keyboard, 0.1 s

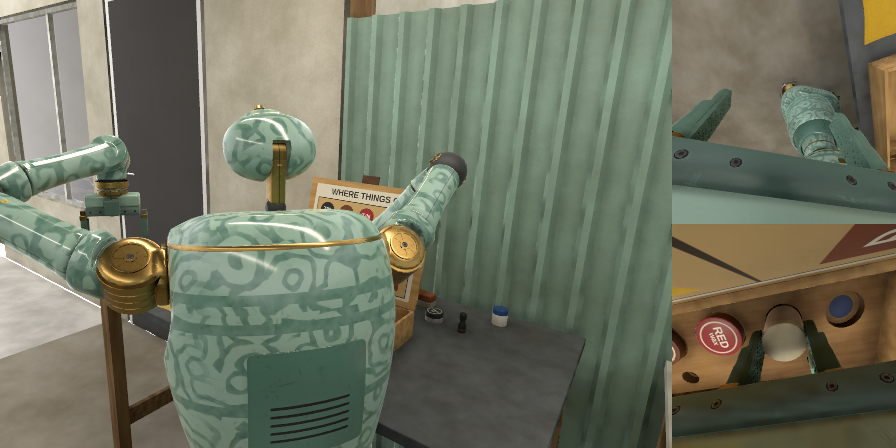R 103 536 1177, 1 100 1, 83 0 -55, 43. L -510 311 1008, 0 100 0, 94 0 34, 110. Base. Camera 599, 1 23 97, 100 -4 0

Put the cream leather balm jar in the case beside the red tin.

R> f2 x6
